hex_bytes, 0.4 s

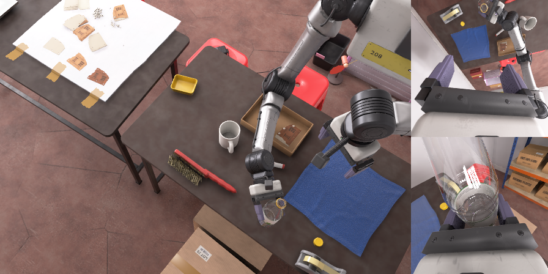R 212 1214 307, 19 28 -94, -97 -10 -23, 60. L 303 779 338, -2 100 0, -43 -1 90, 94. Camera 1359, 0 90 43, 100 0 0

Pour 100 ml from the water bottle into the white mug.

7549C03FF6AA7A06CF643800800800800800800000
